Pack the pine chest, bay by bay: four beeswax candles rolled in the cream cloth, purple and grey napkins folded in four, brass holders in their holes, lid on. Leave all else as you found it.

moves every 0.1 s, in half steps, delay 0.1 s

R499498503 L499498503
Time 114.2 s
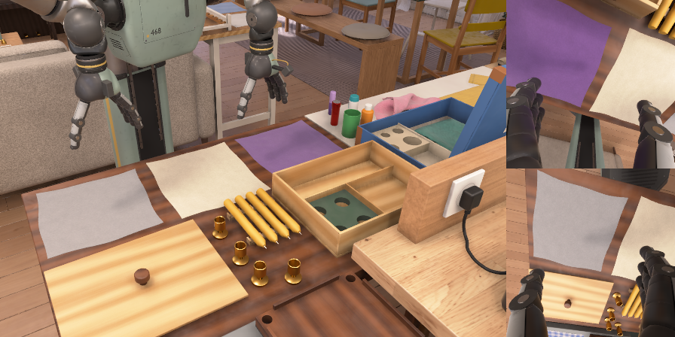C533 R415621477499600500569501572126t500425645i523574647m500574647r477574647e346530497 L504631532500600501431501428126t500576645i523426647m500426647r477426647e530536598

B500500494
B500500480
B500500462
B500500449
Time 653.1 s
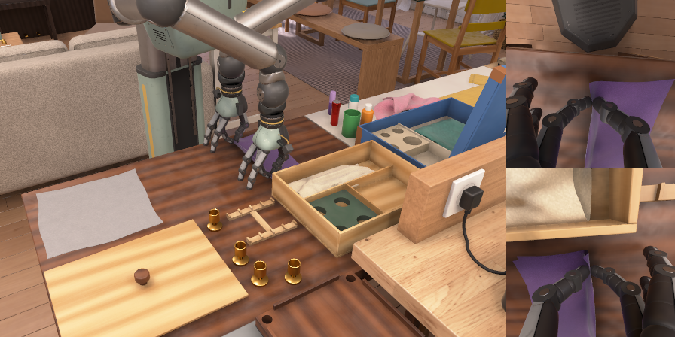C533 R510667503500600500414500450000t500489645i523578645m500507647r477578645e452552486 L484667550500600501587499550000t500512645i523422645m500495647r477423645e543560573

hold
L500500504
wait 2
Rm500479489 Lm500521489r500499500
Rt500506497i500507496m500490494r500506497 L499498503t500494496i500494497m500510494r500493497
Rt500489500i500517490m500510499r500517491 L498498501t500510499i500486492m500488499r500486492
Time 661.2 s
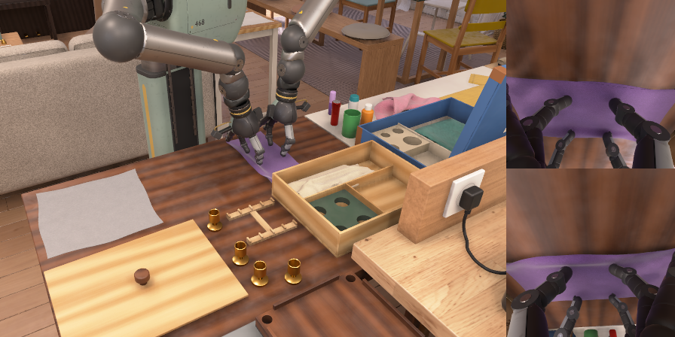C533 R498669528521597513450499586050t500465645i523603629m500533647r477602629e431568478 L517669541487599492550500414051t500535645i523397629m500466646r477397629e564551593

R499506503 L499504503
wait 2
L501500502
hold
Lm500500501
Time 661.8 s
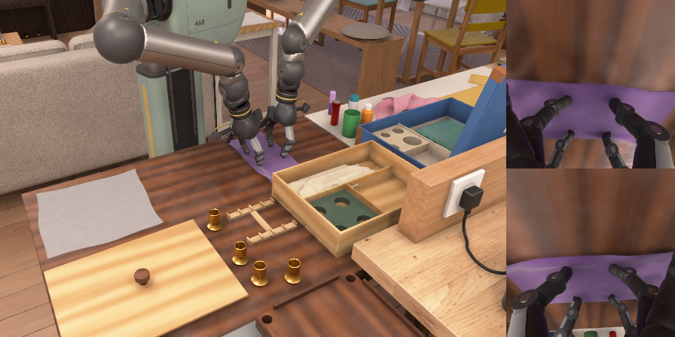C533 R498670528521597513450499586050t500465645i523603629m500533647r477602629e431568478 L517670541487599492550500414050t500535645i523397629m500467647r477397629e564552592

hold
Rt500502500m500498500 Lt500498500m500502500
R501502502t500505500m500495500 L499502503t500495500m500505500
L499504503
Rt500505500m500495500 Lt500495500m500505500
R499502503500500500500t500505500m500495500 Lt500495500m500505500
Rt500505500m500495500 Lt500495500m500505500
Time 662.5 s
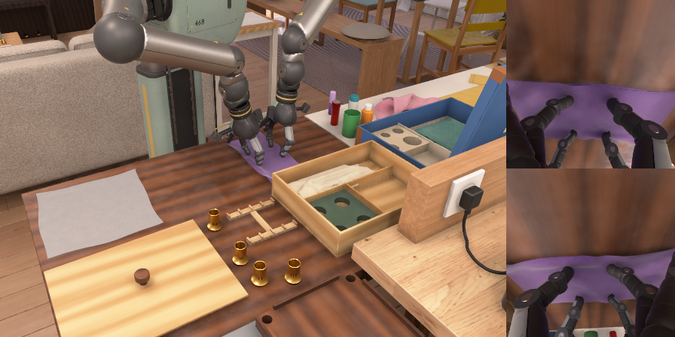C533 R498670528521597512450500586044t500468645i523603629m500529647r477602629e431568478 L517670541487599492550500414044t500531645i523397629m500470646r477397629e564552592

Rt500506500m500495500 Lt500495500
Rm500495500 Lt500494500m500505500
Rt500506500m500495500
Rt500506500m500495500 Lt500494499m500504500
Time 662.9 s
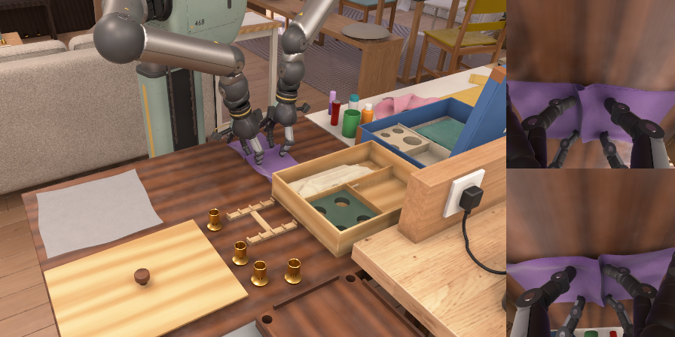C533 R498670528521597512450500586035t500472645i523603629m500524647r477602629e431568478 L517670541487599492550500414036t500527645i523397629m500473646r477397629e564552592

Rt500506500m500495500 Lt500494499m500504500
Rt500506500m500495500 Lt500494500m500504501
Rt500506500m500495500 Lt500495500m500504500
Rt500506500m500495500 Lt500495500m500504500
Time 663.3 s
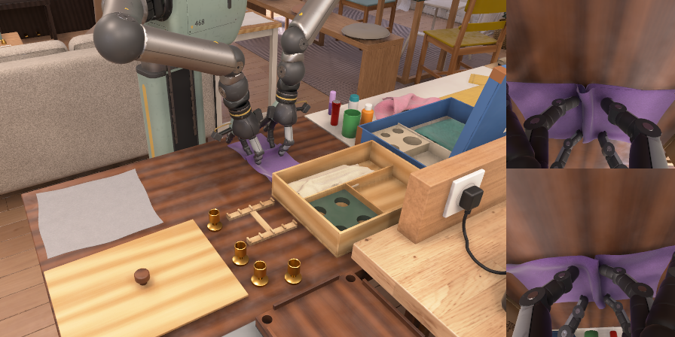C533 R499670528521597512450500586027t500475645i523603629m500519647r477602629e431568478 L517670541487599492550500414029t500523645i523397629m500477646r477397629e564552592

Rt500507499m500495500 Lt500495500m500505500
Rt500507499m500495500 Lt500495500
Rt500507499m500495500 Lt500495500m500504500
Rm500494500 Lt500495500m500504500
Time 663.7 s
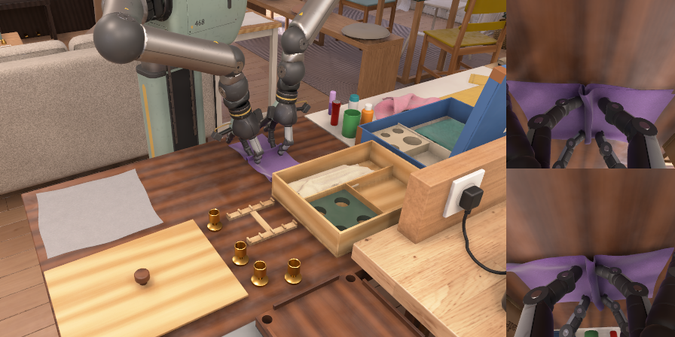C533 R499670528521597512450500586016t500480645i523603629m500513647r477602629e431568478 L517670541487599492550500414019t500519645i523397629m500482646r477397629e564552592

Rt500505500m500494500 Lt500495500m500504501
Rt500505500m500494500 Lt500494500m500504501
Rt500505500m500494499 Lt500494500m500505500
Rt500505500m500493499 Lt500494500m500506500
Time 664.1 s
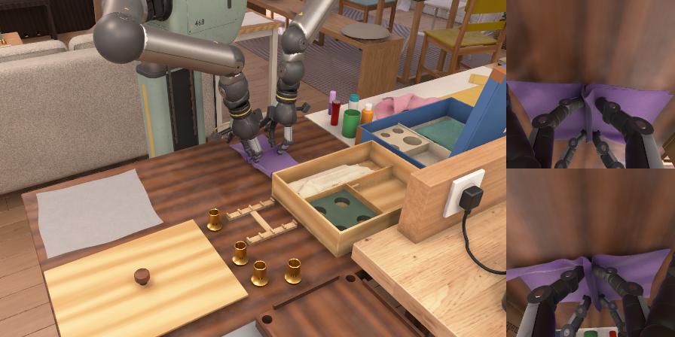C533 R498670528521597512450500586006t500485645i523603629m500508647r477602629e431568478 L517670541487599492550500414012t500515645i523397629m500486647r477397629e564552592

Rt500506500m500493499 L501504502t500494500m500506500
R499504503 Lt500494500m500506500
Rt500506499 Lt500493499m500506499
Rt500505498m500493497 Lt500493499m500506499
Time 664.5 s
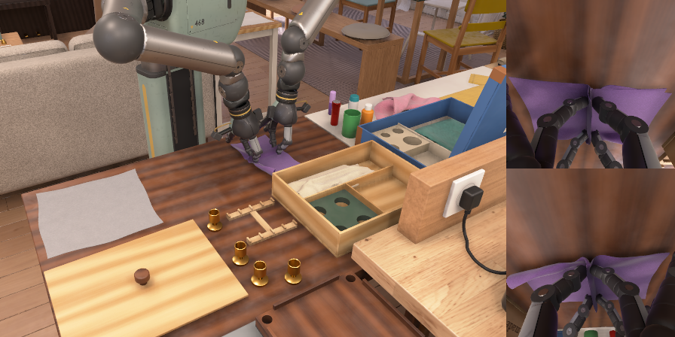C533 R498670528521597512450500586001t500487646i523603629m500506648r477602629e431568478 L517670541487599492550500414002t500510646i523397629m500491647r477397629e564552592

Rt500510496i500498502m500485493r500496503 Lt500497499m500502499
Rt500514493i500494505m500478488r500494505 Lt500493497i500502502m500510496r500501501
R499504503t500515493i500494505m500477487r500494505 Lt500488494i500505505m500518492r500504504
R499502503i500493505r500494505 L500502504t500484492i500506505m500523488r500507506
R499496503i500494505m500477488r500494505 L498496505i500506505m500522489r500507506
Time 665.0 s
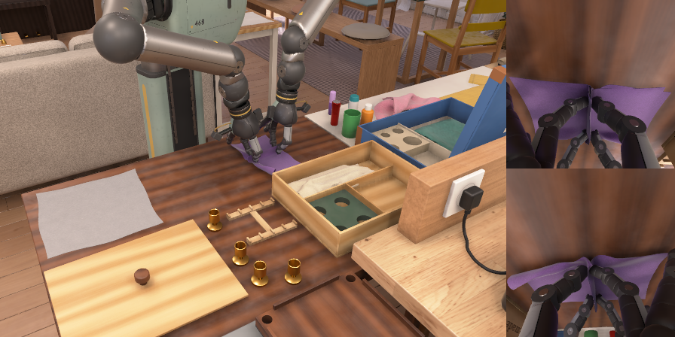C533 R498670528521597512450500586000t500488646i523600632m500505648r477599632e431568478 L517670541487599492550499414000t500509646i523398630m500491647r477398629e565552593

R499488503i500493505r500493505 L500488504i500506505r500506505
R499476503t500513494i500493504m500480490r500493504 L499476503i500506505r500507505
R497468504t500510496i500493504m500486493r500493504 L499468503t500489495i500507505m500517493r500507505
R497464504t500508497i500493504m500488495r500493504e499474503 L499464503t500492496m500512495
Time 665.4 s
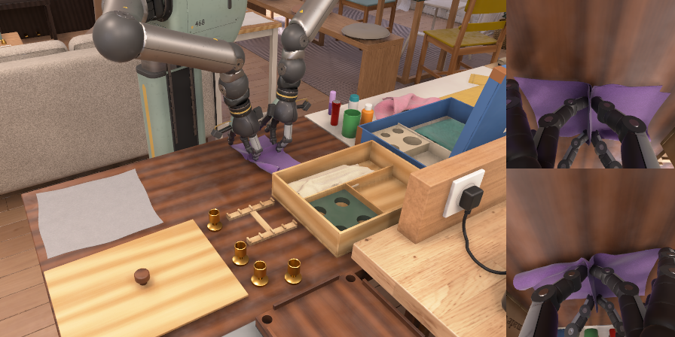C533 R498667528521597513450500586000t500488646i523590639m500505648r477590639e430567478 L517667541487599492550500414000t500509646i523405636m500491647r477406636e565551593

R501464502i500493504r500493504 L499464503r500504502
R501462502i500493504r500493504 L499462503i500503502
R499462503 L499462503i500503502r500502501
R499462503r500498501 L501460502r500504502
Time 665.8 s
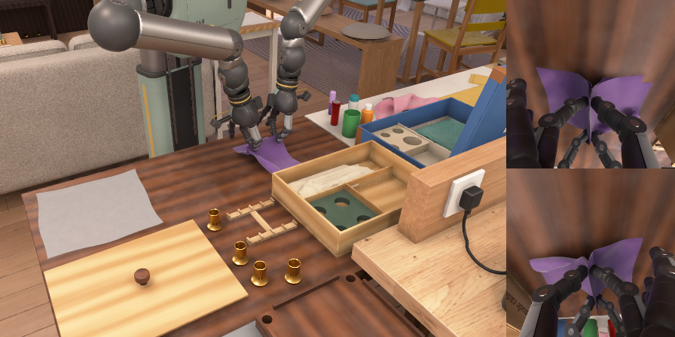C533 R498659528521597513450500587000t500488646i523583643m500505648r477582643e429562478 L517660541487599492550500414000t500509646i523411640m500491647r477413641e565546596

R499462503i500499500 L499462503i500501500r500505503
R501460502 L501462502r500504502e494470510
R502462499 L501462502r500503501e494472510
R504462498 L502462499i500503501
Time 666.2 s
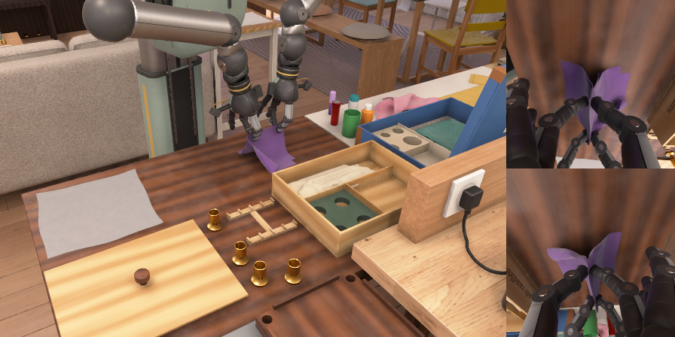C533 R498651528521597513450499587000t500488646i523580644m500505648r477580644e427557479 L517651541487599492550500414000t500509646i523414641m500491647r477417643e564540598

R504464500 L504462500i500504502r500502501
R506464499 L508462498i500505502
R507462496 L507462496i500504502
R509464495e498474505 L509464495
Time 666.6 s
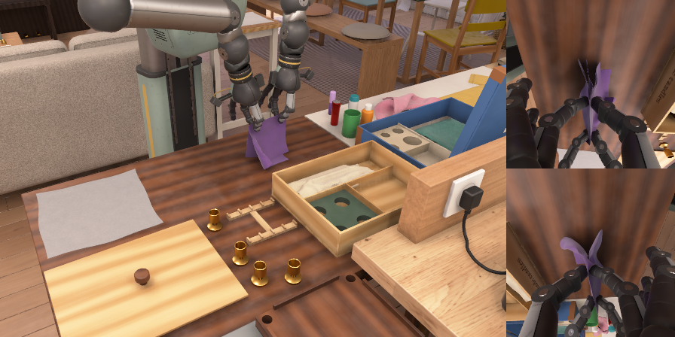C533 R499643527521597513450500587000t500488646i523580644m500505648r477580644e426552479 L518643540487599492550500414000t500509646i523417643m500491647r477419644e564535601

R511464495 L511466495
R512466496 L512468496
R510470497 L510470497
R505478497 L507474496
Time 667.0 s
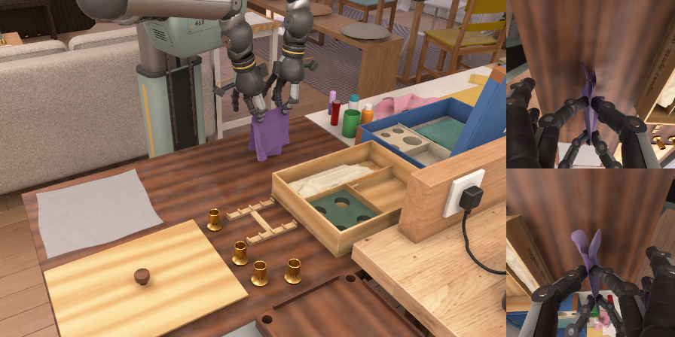C533 R502635526521597513450499587000t500488646i523580644m500505648r477580644e425547480 L520636539487599492550500414000t500509646i523420644m500491647r477420644e564531604

R504484498498500501500 L504482498
R504488498 L503490501
R503494501
L501498502
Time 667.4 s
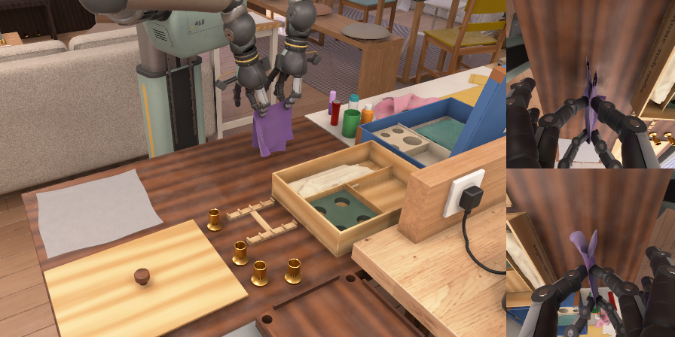C533 R503632525521597512450500587000t500488646i523580644m500505648r477580644e426545481 L522632538487599492550500414000t500509646i523420644m500491647r477420644e563529605

hold
hold
R499498503
hold
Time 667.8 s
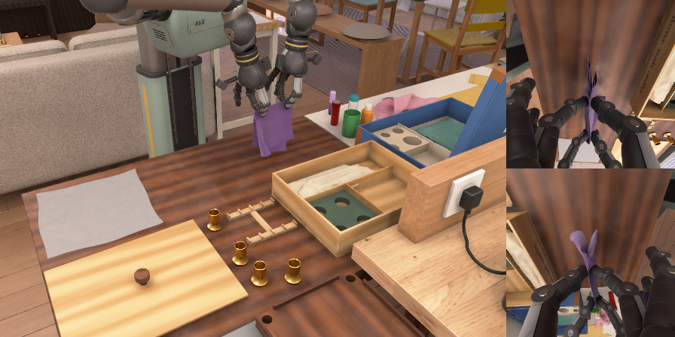C533 R503632525521597512450500587000t500488646i523580644m500505648r477580644e426545481 L522632538487599492550500414000t500509646i523420644m500491647r477420644e563529605

hold
hold
hold
hold
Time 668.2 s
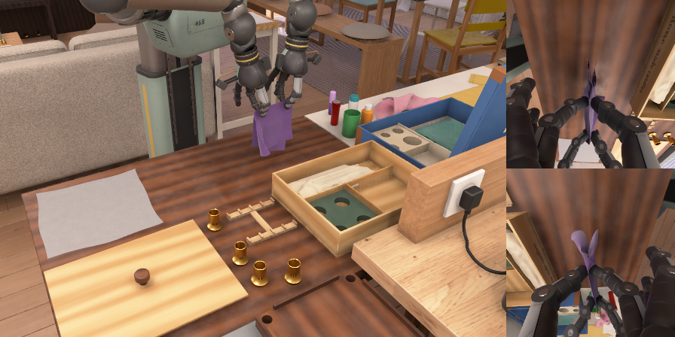C533 R503632525521597512450500587000t500488646i523580644m500505648r477580644e426545481 L522632538487599492550500414000t500509646i523420644m500491647r477420644e563529605

hold
hold
hold
hold
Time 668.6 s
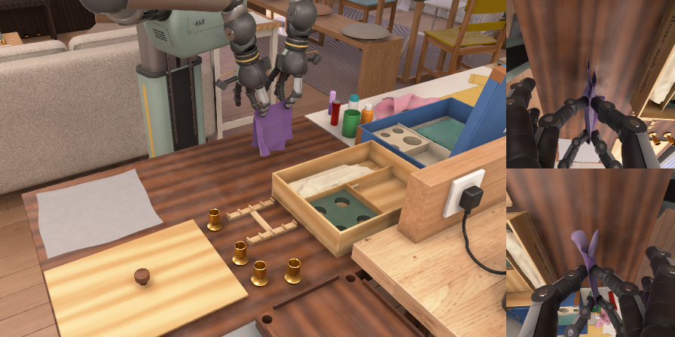C533 R503632525521597512450500587000t500488646i523580644m500505648r477580644e426545481 L522632538487599492550500414000t500509646i523420644m500491647r477420644e563529605

hold
hold
hold
hold
